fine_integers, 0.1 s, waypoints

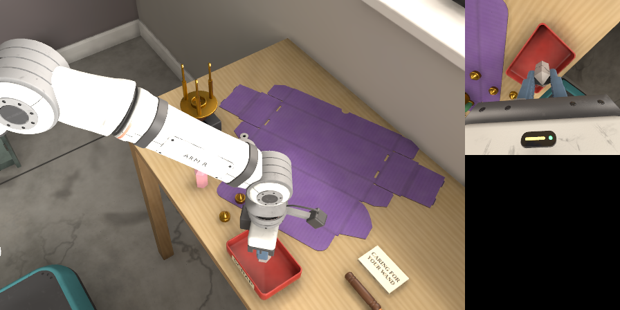R 592 -402 89, 1 -1 -100, -73 -68 0, 25. Camera 292 -730 926, 36 51 -78, 82 -58 -1
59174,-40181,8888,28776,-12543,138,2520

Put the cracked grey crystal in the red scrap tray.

59158,-40079,7900,28779,-12538,134,1867
